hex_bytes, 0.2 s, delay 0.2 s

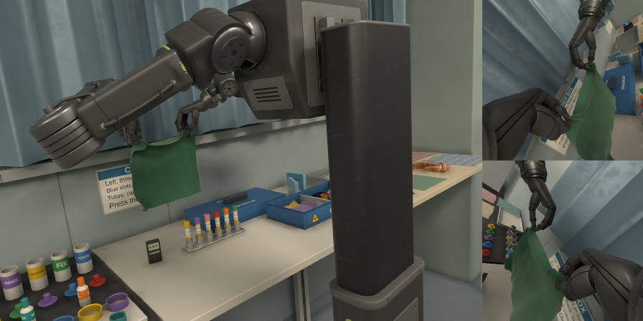R -189 106 1137, -29 96 4, -95 -29 9, 0, tips 14 39 101, 18 50 105, 3 52 105, -11 46 102, -23 47 92. L -317 108 1026, 1 96 29, -4 29 -96, 0, tips 13 -36 103, 18 -48 105, 3 -48 106, -10 -42 102, -23 -44 92. Base. Camera 473, -2 19 98, 99 10 0

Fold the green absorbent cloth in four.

7F66F47B981F7FC802FFF80080080080080080080080080080080080080080080091680F8007E57F5809FFF8047C97EE7FB81080480A80F7FE800800800800800800800800800
